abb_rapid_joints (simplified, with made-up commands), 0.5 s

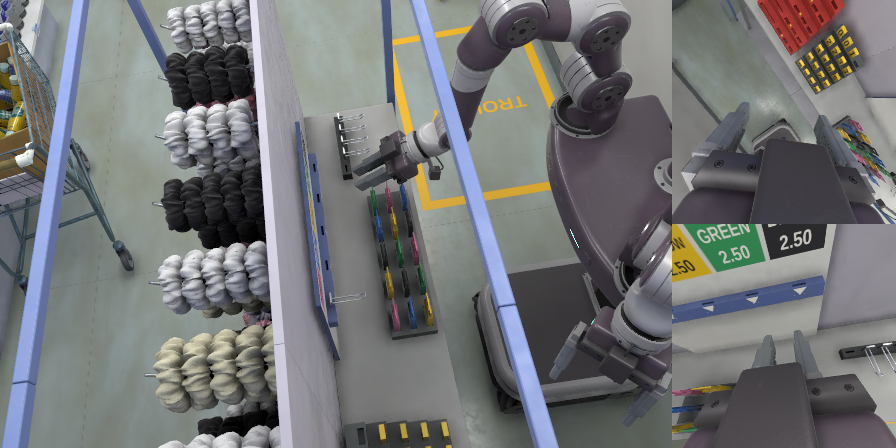R joints -6 16 40 113 5 -49 -1, 532 -159 185, 86 1 -50, 1 -100 -1, 29. L joints 45 -13 -7 131 0 46 0, 272 397 391, 28 27 -92, 71 -71 1, 94. Torso joints 638. Base. Camera 551 585 1246, 4 -51 -86, -99 12 -12
T_ROB_R: MoveAbsJ [-5.6,15.8,40.3,112.9,5.5,-49.0,-0.8], v10, fine, tool0;
T_ROB_R: g_MoveTo 28.8;
T_ROB_L: MoveAbsJ [44.7,-12.6,-7.4,130.8,0.2,46.3,0.4], v10, fine, tool0;
T_ROB_L: g_MoveTo 94.0;
Set_torso [637.6];
Set_base [0.0,0.0,0.0];

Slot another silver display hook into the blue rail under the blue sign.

T_ROB_R: MoveAbsJ [18.1,24.2,42.6,106.2,-20.1,-53.2,3.0], v300, fine, tool0;
T_ROB_L: MoveAbsJ [44.6,-12.6,-7.4,130.8,0.0,46.3,0.6], v10, fine, tool0;
